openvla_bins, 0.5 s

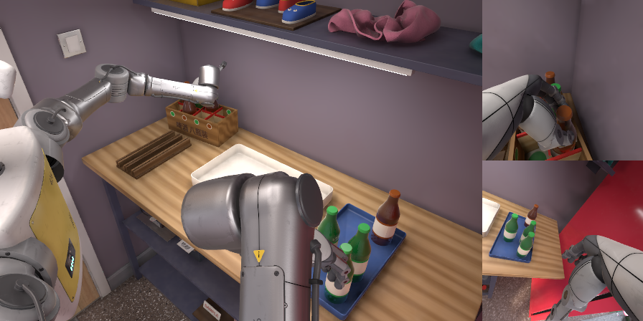R 83 188 545, 2 80 60, 94 -22 27, 104, tips 9 -10 133, 25 112 135, 7 113 135, -11 113 131. L -130 -284 1510, 33 35 88, 83 34 -45, 40, tips 14 -22 134, 26 -78 135, 7 -79 135, -11 -44 70. Base. Camera 1694, -2 -80 -60

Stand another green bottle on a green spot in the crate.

128 128 128 128 128 128 255 128 128 128 128 128 128 128 128 128 128 128 128 131 113 109 129 132 130 97 128 128 128 128 128 128 128 128 128 128 128 128 128 128 128
